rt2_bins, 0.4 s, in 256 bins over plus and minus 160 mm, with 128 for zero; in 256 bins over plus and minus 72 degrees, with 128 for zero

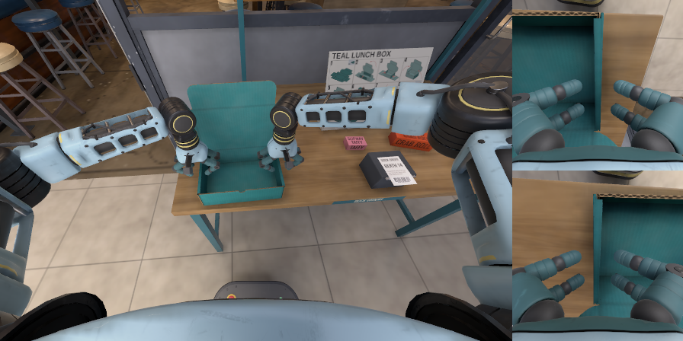R 498 -76 858, 0 -1 -100, -14 99 -1, 37, tips 19 -26 111, 19 27 111, -19 26 110, -19 -26 111. L 478 182 859, 0 0 -100, -10 100 0, 36, tips 19 26 110, 19 -26 110, -19 -26 110, -19 26 110. Base. Head 0 54. Camera 127 1 1356, 58 0 -81, 0 -100 0

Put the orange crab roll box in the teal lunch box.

0 128 128 128 128 128 128 171 128 128 128 128 128 128 128 128 128 128 128 128 127 128 128 128 128 128 168 128 129 130 128 126 130 128 127 130 128 129 130 128 128 128 128 128
